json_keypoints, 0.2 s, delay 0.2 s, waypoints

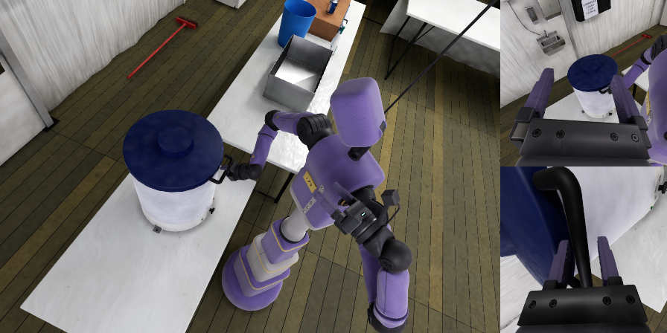R 229 -301 494, 35 -59 -73, -53 52 -67, 32. L 194 102 1020, 28 -96 -7, -91 -24 -34, 68. Camera 568 277 1552, -35 -44 -82, -91 38 18
{"right": {"points": [187.5, -230.8, 582.0, 243.2, -314.7, 511.9, 215.8, -287.7, 477.0]}, "left": {"points": [160.5, 217.2, 1028.7, 154.5, 91.7, 1005.1, 234.4, 113.1, 1035.2]}}

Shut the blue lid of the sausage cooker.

{"right": {"points": [186.2, -225.5, 592.1, 241.5, -309.1, 521.2, 213.9, -281.9, 486.6]}, "left": {"points": [162.6, 216.9, 1028.3, 156.6, 91.4, 1005.1, 236.7, 112.9, 1034.7]}}
